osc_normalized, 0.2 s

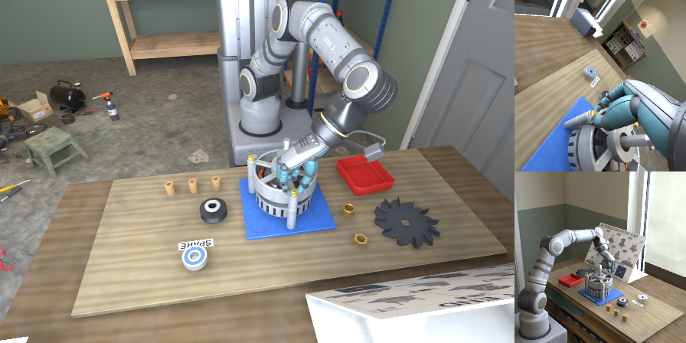R 533 -7 130, 0 0 -100, 0 -100 0, 2, tips 13 29 105, 13 51 105, 5 36 62. Base. Camera 913 -127 527, -74 10 -67, 14 99 -1

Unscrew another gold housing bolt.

[0.005, 0.001, 0.004, 0.005, 0.002, 0.641, 1.00, 0.001, 0.025, -0.012, 0.009, -0.033, -0.009, 0.000, 0.000, -0.006, 0.000, 0.000, 0.000]
